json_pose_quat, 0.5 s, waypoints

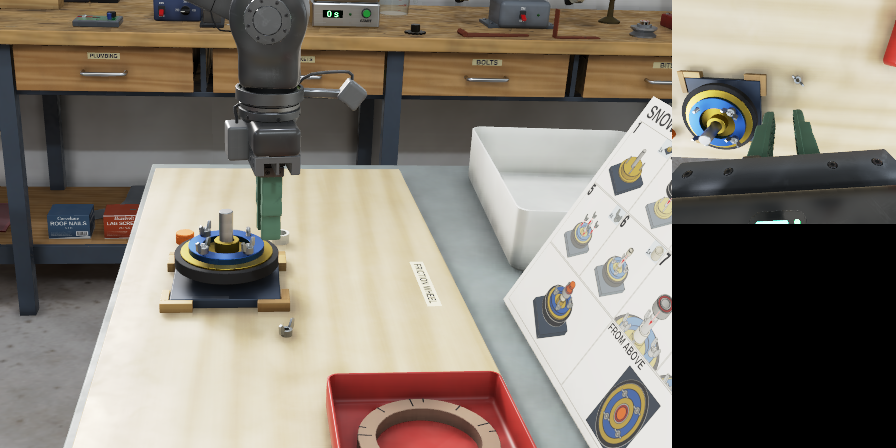R 581 -107 137, 0 0 -100, 16 -99 0, 20. Base. Camera 581 -1016 500, 7 93 -37, 100 -7 4
{"arm": {"position": [0.581, -0.107, 0.137], "rotation": [0.002, -0.997, -0.079, 0.001], "gripper": 0.020}, "base": [0.000, 0.000, 0.000]}

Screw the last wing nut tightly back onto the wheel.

{"arm": {"position": [0.602, -0.129, 0.082], "rotation": [0.000, -0.899, -0.438, -0.002]}}
